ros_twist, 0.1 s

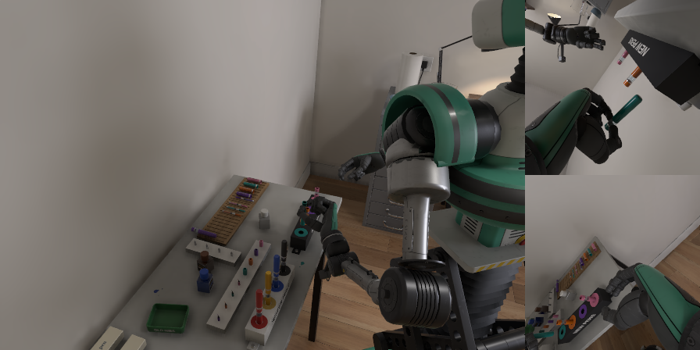R 472 106 104, -42 86 -30, 87 29 -40, 26, tips 15 27 124, 24 67 125, 6 68 125, -10 40 67, -21 39 60. L 311 327 149, 75 59 31, -62 78 -1, 2, tips 18 -34 106, 19 -57 108, 6 -45 62, -10 -43 55, -22 -42 51. Base. Camera -564 687 840, 81 -23 -54, -27 -96 0

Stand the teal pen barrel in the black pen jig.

right_twist: {linear: {x: 0.000, y: 0.000, z: 0.000}, angular: {x: 0.00, y: 0.00, z: 0.00}}
right_gripper: {position: 0.026}
right_thumb: {thumb_x: 0.000, thumb_y: 0.000, thumb_z: 0.000}
right_index: {index_x: 0.000, index_y: 0.000, index_z: 0.000}
right_middle: {middle_x: 0.000, middle_y: 0.000, middle_z: 0.000}
right_ring: {ring_x: 0.000, ring_y: 0.000, ring_z: 0.000}
right_little: {little_x: 0.000, little_y: 0.000, little_z: 0.000}
left_twist: {linear: {x: 0.002, y: 0.004, z: -0.032}, angular: {x: 0.03, y: 0.08, z: 0.00}}
left_gripper: {position: 0.000}
left_thumb: {thumb_x: 0.000, thumb_y: 0.000, thumb_z: 0.000}
left_index: {index_x: 0.000, index_y: 0.000, index_z: 0.000}
left_middle: {middle_x: 0.000, middle_y: 0.000, middle_z: 0.000}
left_ring: {ring_x: 0.000, ring_y: 0.000, ring_z: 0.000}
left_little: {little_x: 0.000, little_y: 0.000, little_z: 0.000}
cmd_vel: {linear: {x: 0.000, y: 0.000}, angular: {z: 0.00}}
